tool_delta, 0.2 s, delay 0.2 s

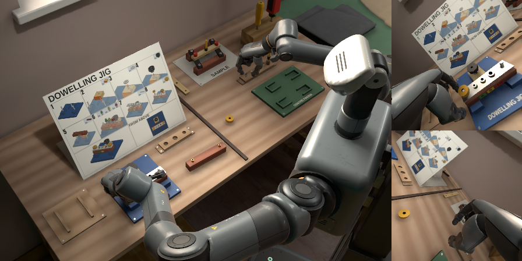R 198 1101 1216, 0 100 0, -91 0 41, 14, tips 17 25 123, 25 67 125, 6 44 75, -13 40 67. L -204 1141 720, -1 100 0, 64 0 -77, 21, tips 16 -20 123, 26 -73 125, 6 -44 75, -13 -40 66. Base. Camera 1226, 1 76 65, 100 -1 0

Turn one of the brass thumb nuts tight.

R499499500500500500499t500499500i500500500m500500500r500500500 L531519496500500501499t500500500i500501500m500500500r500500500 B500500499
